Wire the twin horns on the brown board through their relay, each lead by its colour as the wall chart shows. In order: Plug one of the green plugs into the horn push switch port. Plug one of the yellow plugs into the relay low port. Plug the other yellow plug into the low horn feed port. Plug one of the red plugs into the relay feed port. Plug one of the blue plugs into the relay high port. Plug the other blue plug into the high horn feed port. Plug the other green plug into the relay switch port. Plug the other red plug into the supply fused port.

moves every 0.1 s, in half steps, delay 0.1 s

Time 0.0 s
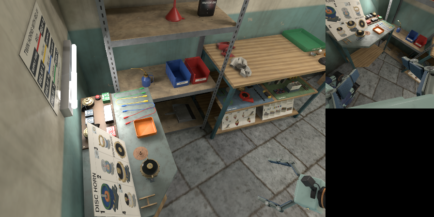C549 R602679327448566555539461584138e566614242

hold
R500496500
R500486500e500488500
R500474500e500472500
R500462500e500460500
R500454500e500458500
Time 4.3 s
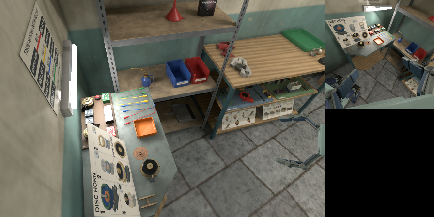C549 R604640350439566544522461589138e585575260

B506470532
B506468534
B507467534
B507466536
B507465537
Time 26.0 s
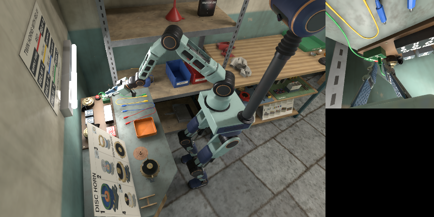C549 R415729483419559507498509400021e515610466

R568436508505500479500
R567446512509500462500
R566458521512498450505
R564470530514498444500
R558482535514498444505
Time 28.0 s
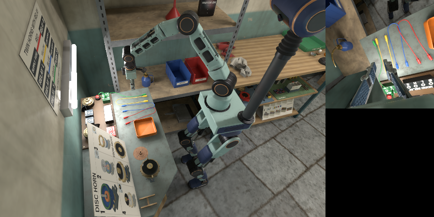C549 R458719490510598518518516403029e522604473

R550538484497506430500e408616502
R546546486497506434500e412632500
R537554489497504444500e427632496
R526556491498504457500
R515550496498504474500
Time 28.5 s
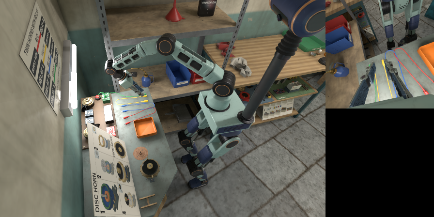C549 R469730486562577514519502402032e502637472

R506538499498500489500
R502520501501500496500
R500508500
hold
R500500500
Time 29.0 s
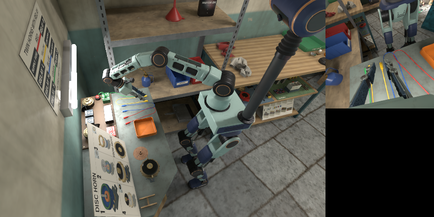C549 R471737486569571513518500402032e499645471

hold
hold
R506516502500498500497
R511530505
R509534504500500500492
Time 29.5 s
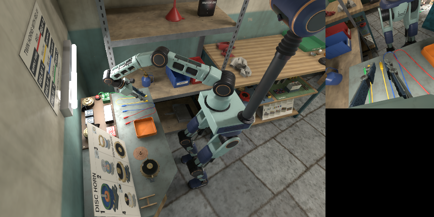C549 R472740487569571514519500402029e499646472

R503528502
R502520501
R501510503
R499504509
R497502518
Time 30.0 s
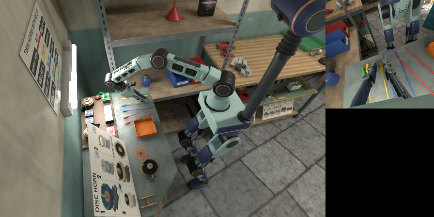C549 R472745488569571513519500402023e498648472

R497502515
R499504509
R501506503
R500506500
R500504500
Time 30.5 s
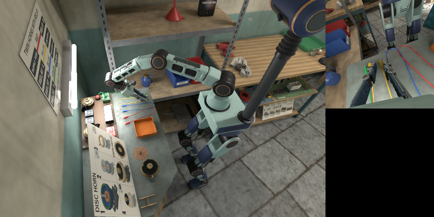C549 R472746490569571513519500402023e498650473

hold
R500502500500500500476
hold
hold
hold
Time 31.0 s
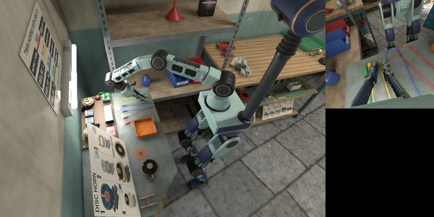C549 R472746490569571513519500402012e498651473

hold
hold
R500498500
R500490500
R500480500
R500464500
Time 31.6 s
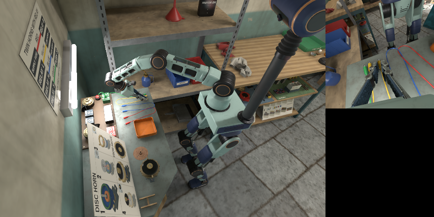C549 R472745490569571513519500402011e499649473

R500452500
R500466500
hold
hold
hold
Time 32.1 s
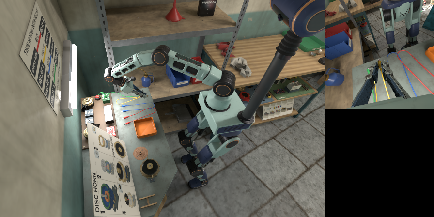C549 R472738490569571513519500402012e500644473

R500472500498500503500
R497444498496500509500
R490418493492500522500
R480410486491500530500
R466414479489500536500
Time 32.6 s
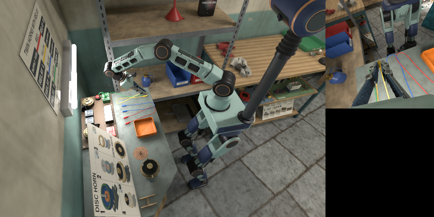C549 R470725489560579511519499402011e507625474

R451430469487500540500e554420510
R436448458487498544500
R428460450484498552500
R425474446484498555500
R424482445484498559500
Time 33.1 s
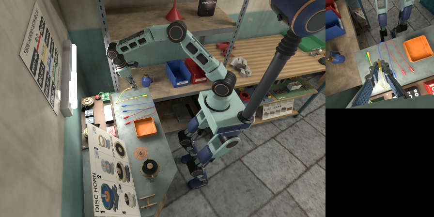C549 R455709478523597500522495403011e522606475

R425490443484498559500
R428494443484498559500
R433496446487498554500
R440492449489498548500
R445490450489498544500
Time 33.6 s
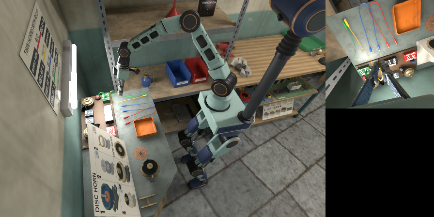C549 R436706463472595487526495404011e533597476

R450492453490500539500
R459510457493500534500
R466532464493498532500
R473564472493498532500
R479584481493500532500
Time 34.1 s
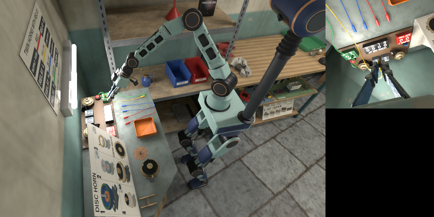C549 R424709452443579480529497404011e531600479

R490588486493500527500
R497578493496500519500
R499558497
R501538498
R502518501500500500500
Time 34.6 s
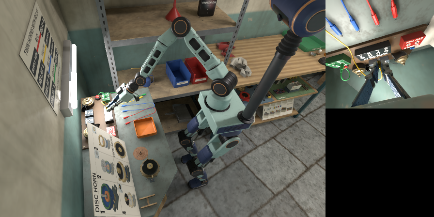C549 R422728449430567477529498404011e522612486

hold
R500502500
hold
hold
hold
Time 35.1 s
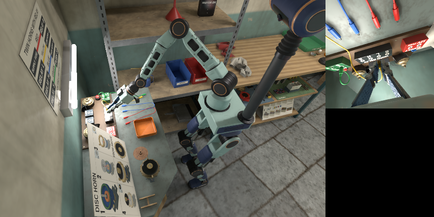C549 R422730449430567477529498404011e522613486

hold
R499500497501500498500
R502502494501500496500
R501506496
R501510498
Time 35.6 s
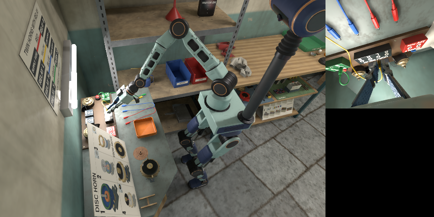C549 R422730448431569478529498404011e521613485

R500514500
R502514501
R502512501
R503512499
R503514499
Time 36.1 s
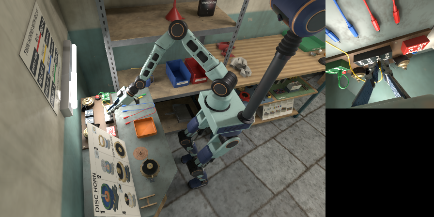C549 R422733449430568477529498404011e520615486

R504516501
R504518501
R504520501
R504524501
R504526501
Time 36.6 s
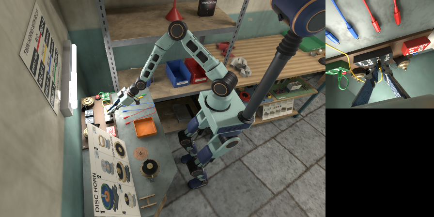C549 R423734449429567477529498404011e519616486

hold
hold
hold
R503510499
R500504500
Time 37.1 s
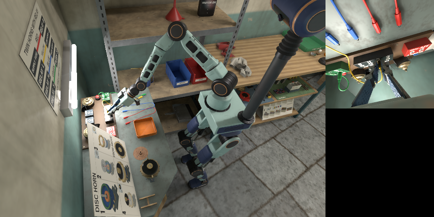C549 R422735449429567478529498404011e519616486

R498500499
R498496499
R498494499
hold
hold
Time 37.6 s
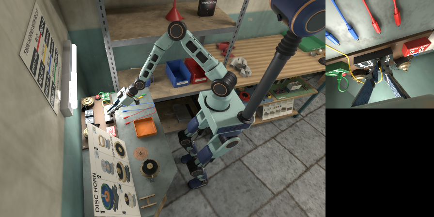C549 R422735449431569478529498404011e519615485

R498494499501500503510
hold
hold
hold
R509494504
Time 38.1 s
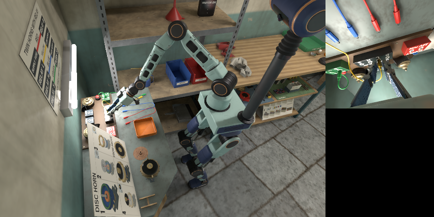C549 R422734448430568478529498404021e519615485

R524474507
R542452517501500496500
R554438528504498491500
R557436534511498481500
R555444540517498468500
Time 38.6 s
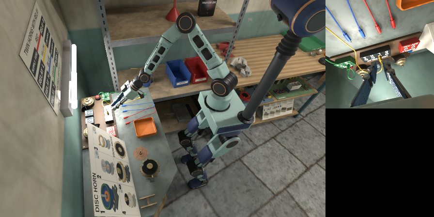C549 R433721454436574480529500404021e532601484

R548456540520498458504
R540470540521498456500
R531480536519498462505
R522488528513500470500
R516492519509500480500
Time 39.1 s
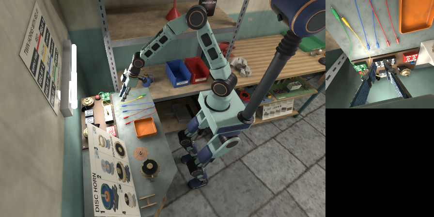C549 R443713463465593493532505405026e537592472

hold
R503500502502500497500
hold
hold
hold
R512508521505500493500
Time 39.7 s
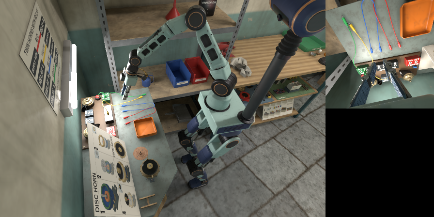C549 R444713465469595495532506406026e536592471

R525518541507498486500
R531522550515494471500
R535522555524492458504
R531522553528490449500e435548489
R530522552529490444500e420566489
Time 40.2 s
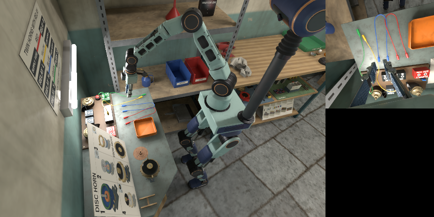C549 R452717476493599508539510408026e527599470

R528526551527492443500
R527530545526492441500
R525538544524490441500
R523546540521492444500
R522552532517494454500
